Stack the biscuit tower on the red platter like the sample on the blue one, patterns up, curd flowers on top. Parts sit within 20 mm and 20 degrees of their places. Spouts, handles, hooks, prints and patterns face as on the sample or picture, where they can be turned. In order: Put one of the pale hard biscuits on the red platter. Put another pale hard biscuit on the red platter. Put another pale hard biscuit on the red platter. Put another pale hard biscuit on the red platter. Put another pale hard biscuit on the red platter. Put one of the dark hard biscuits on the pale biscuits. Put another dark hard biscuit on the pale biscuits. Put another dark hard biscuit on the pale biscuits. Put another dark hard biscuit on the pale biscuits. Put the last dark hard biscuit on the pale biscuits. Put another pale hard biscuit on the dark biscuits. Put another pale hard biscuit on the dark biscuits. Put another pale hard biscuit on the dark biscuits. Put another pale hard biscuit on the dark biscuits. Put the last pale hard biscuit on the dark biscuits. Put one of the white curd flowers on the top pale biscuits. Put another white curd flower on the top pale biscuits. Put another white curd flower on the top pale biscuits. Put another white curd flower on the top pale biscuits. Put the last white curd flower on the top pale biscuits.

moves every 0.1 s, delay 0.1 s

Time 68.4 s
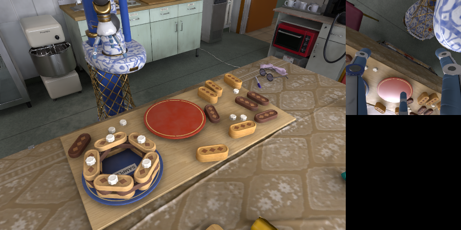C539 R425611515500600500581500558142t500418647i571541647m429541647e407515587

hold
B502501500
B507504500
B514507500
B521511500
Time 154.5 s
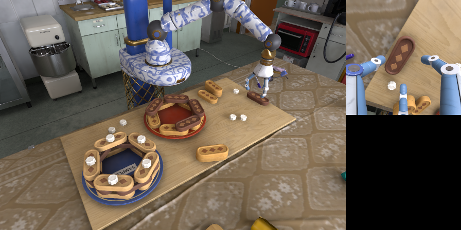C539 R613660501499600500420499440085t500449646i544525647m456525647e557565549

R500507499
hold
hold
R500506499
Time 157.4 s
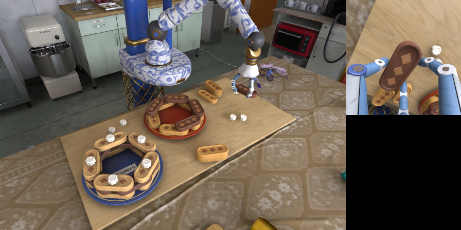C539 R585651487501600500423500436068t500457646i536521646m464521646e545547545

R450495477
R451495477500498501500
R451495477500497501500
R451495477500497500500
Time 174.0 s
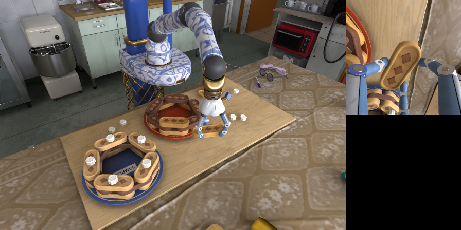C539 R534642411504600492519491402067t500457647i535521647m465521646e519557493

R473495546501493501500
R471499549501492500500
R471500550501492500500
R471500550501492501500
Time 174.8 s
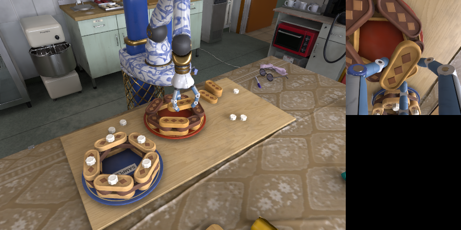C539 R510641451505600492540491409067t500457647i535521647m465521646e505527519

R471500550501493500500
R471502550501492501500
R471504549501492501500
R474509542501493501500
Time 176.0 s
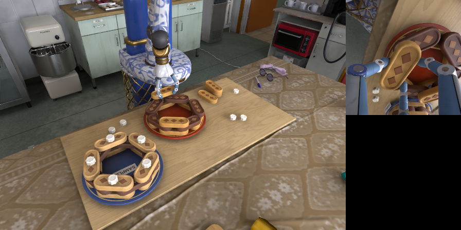C539 R492648480506600494554492416067t500457647i535521647m465521646e492519530

R500517500
R500512500
hold
R500501500
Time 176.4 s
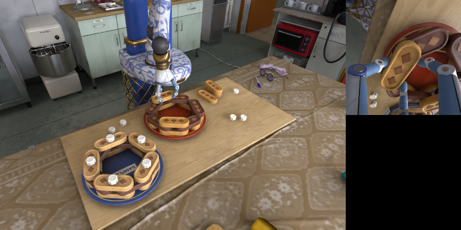C539 R492654480506600494554492416067t500457647i535521647m465521646e493521525

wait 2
R500500500t500505499i495496499m505497499
Rt500502500i498499500m502499500
Rt500499500i501500500m499500500
Rt500499500i501501500m499501500
Rt500498500i502501500m498501500
Rt500498500i502501500m498501500
Rt500495500i506503500m494503500
Rt500494500i507503500m493503500
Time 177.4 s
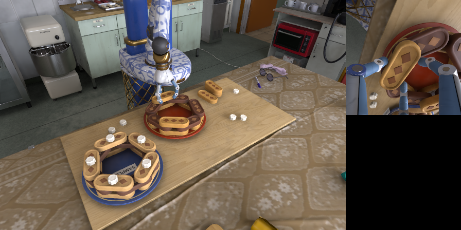C539 R492654480506600494554492416073t500454647i537522647m463522646e493521525

Rt500496500
Rt500498500
R500497500
R501486500500499500500
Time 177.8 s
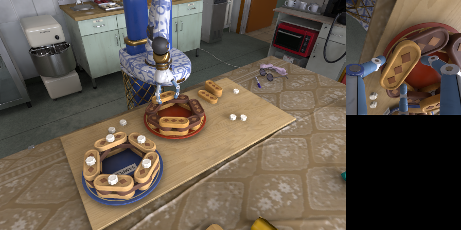C539 R492654480506600494554492416085t500449647i543525647m457525646e493521525

R504474501500498500500
R516472504500492501500
R528478506500485502500
R535489507500482502500
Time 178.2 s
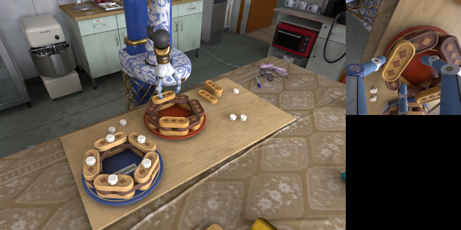C539 R498643482505600494563493423085t500449647i544525647m456525646e490517536

R536497509500481501500
R536502510500481501500
R536504512500481501500
R535505513501481501500
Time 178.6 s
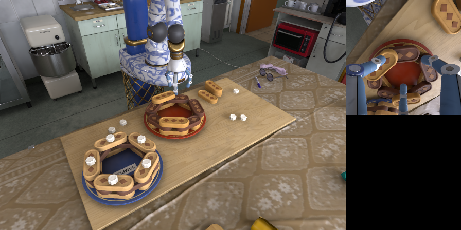C539 R513643486504600495582494443085t500449647i544525647m456525646e494518538

R534506514501481501500
R534506515500481501500
R534505517500481501500
R532505519500481501500
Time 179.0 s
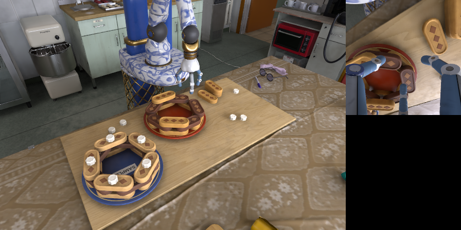C539 R526646492503600497594496465085t500449647i544525647m456525646e500519537

R531506520501481500500
R530506521501481500500
R529506522500481501500
R529506524500481501500e516504506
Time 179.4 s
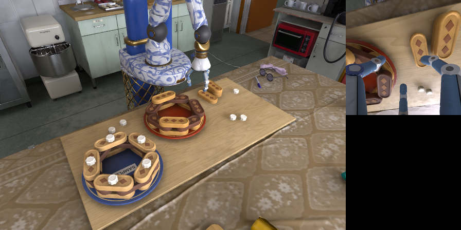C539 R539648501502600498600498492085t500449647i544525647m456525646e505520538

R528506525501481500500e516504506
R526506526501481500500
R525507527501481500500
R525508528501481501500
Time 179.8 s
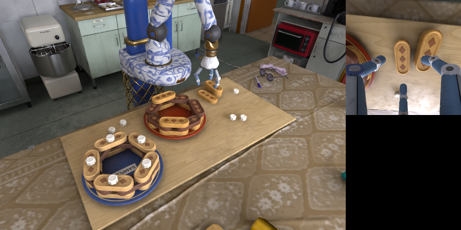C539 R551651513501600499597499523085t500449647i544525647m456525646e512522541

R524508527501481501500
R521510525501483500500
R517511521501486500500
R510508512
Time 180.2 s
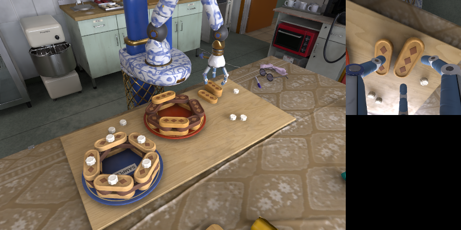C539 R559655523500600500590500544085t500449647i544525647m456525646e519525542

hold
R500500500500500499500
R500499500
R500500500
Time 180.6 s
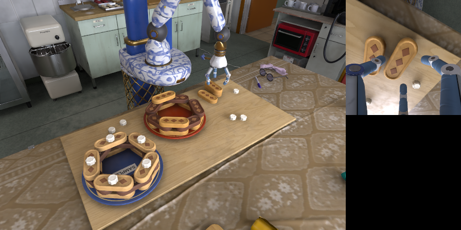C539 R561657525500600500588500548085t500449647i544525647m456525646e520526542

R499506500
R499512500500501500500
R500515500
R500516500
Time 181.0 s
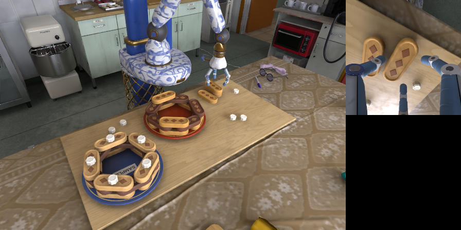C539 R561660525500600500588500548085t500449647i544525647m456525646e523528541

R500513500
R500509500
hold
hold
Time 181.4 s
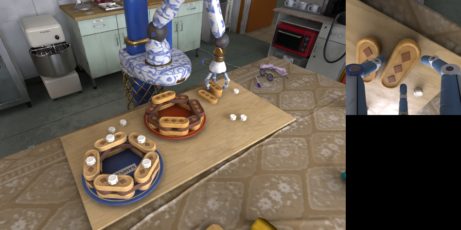C539 R561665525500600500588500547085t500449647i544525647m456525646e526530540

hold
R500500500t500506500i495497500m505497500
Rt500511500i490494500m510494500
Rt500512500i490494500m510494500
Rt500502500i497498500m503498500
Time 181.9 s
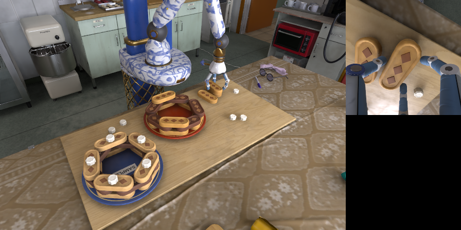C539 R561665525500600500588500547072t500456647i538522647m462522647e526530540

Rt500505499i494496499m506496499
Ri493496498m507496498
R498495499t500508498i492495498m508495498
R496485497500499500500
R490478489500497500500
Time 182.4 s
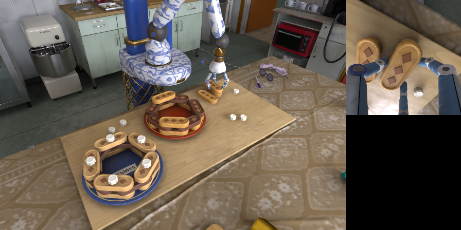C539 R560662525500600500588500548068t500458646i536521646m464521646e524528540

R480476478500494500500t500507499i494495499m506495499
R472477470500492500500
R468480466500491500500
R467483464500490501500
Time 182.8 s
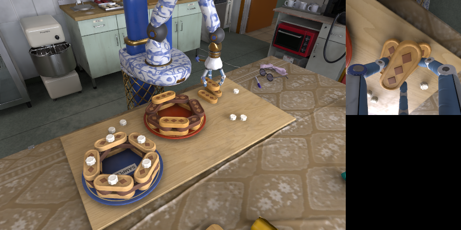C539 R548652511501600500581499558068t500457646i536521646m464521646e511522537

R465485464500490501500
R466486463500490501500
R466487463500490501500
R466488463500490501500
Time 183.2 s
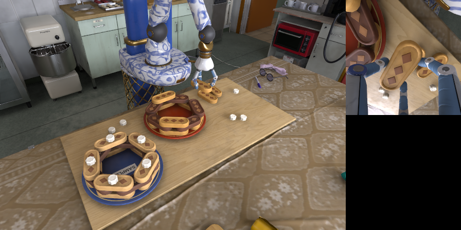C539 R534646496500600501572499570068t500457646i536521646m464521646e501520533

R466489464499491500500
R470496469499492500500
R479507478500494501500i494494499m506494499
R489511487500496501500
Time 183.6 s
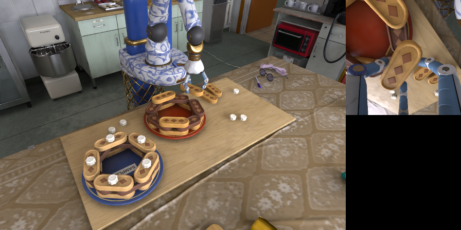C539 R524646485501600501564499576068t500457647i536521646m464521646e497520529

R496507495
R499501499
hold
hold
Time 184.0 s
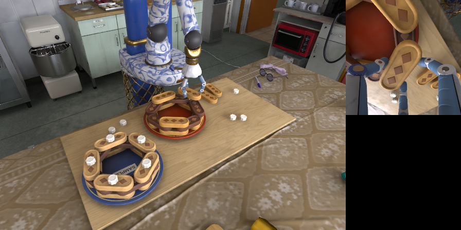C539 R523648483500600500563500577067t500457647i536521647m464521646e497521527

R499508501
R499517501499501500500e510506491
R499518500e511507490
R500512500
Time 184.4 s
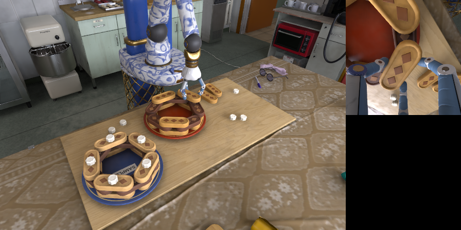C539 R523653483500600500564500577067t500457647i536521647m464521646e500523524

R500506500500500500500
hold
Ri495494499m505494499
hold
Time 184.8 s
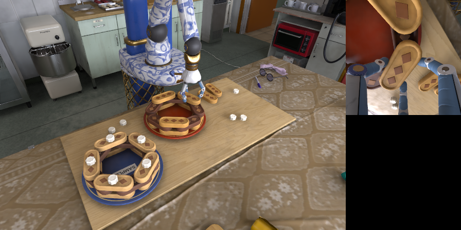C539 R523655483500600500564500577070t500456647i536521647m464521646e501524523

Rt500506499i496496499m504496499
Rt500502500i499499500m501499500
Rt500499500i500501500m500501500
Rt500499500i501501500m499501500
Rt500498500i502501500m498501500
Rt500498500i503501500m497501500
Rt500495500i506503500m494503500
Rt500494500i507503500m493503500
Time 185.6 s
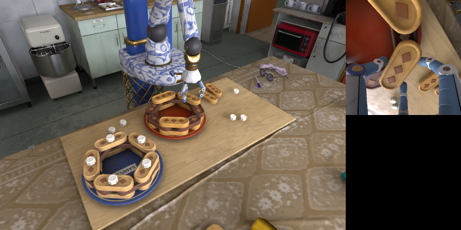C539 R523655483500600500564500577075t500453647i539523647m461522646e501524523

Rt500496500i505503500m495503500
hold
R500498501
R502490502
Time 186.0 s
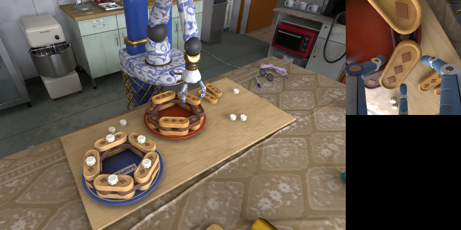C539 R523654483500600500564500577085t500449647i544525647m456525646e501524523

R506480506500501500500
R517478515500504500500
R528483525500507500500
R536490530500508500500
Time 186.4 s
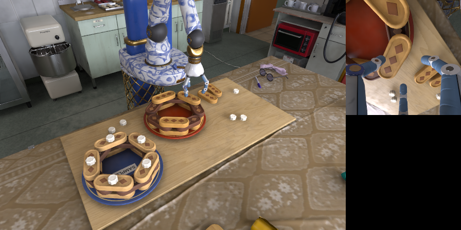C539 R529647489500600499568501573085t500449647i544525647m456525646e500520531

R537496532501508500500
R537502533501508500500
R535508531500508499500
R530521526500507499500
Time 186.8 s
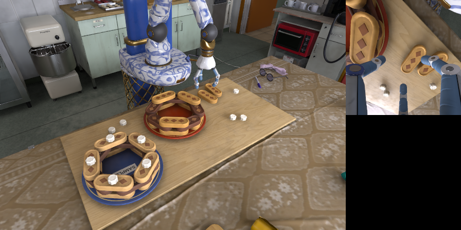C539 R544647503500600499576501565085t500449647i544525647m456525646e505521536

R522532519501505499500
R512534510
R503529504
R499517501
